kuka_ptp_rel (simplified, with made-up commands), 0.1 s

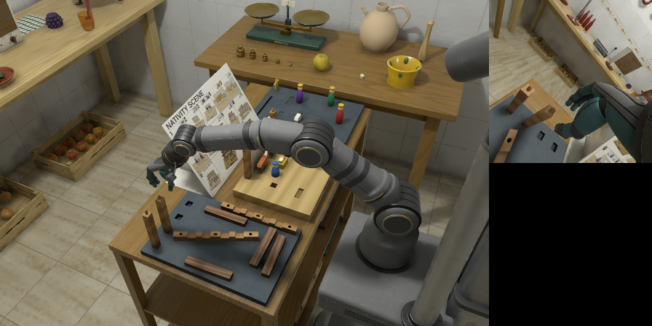R joints -14 44 -6 63 -5 38 14, 668 110 207, -1 -1 -100, 100 1 -1, 36, tips 13 15 104, 18 63 105, 3 64 105. Torso joints 526. Base. Camera 36 748 1052, 37 -65 -67, -89 -46 -5

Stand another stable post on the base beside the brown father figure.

PTP_REL {A1 0.00, A2 0.25, A3 0.00, A4 0.03, A5 -0.02, A6 -0.27, A7 0.05}
GRIP(36.3)
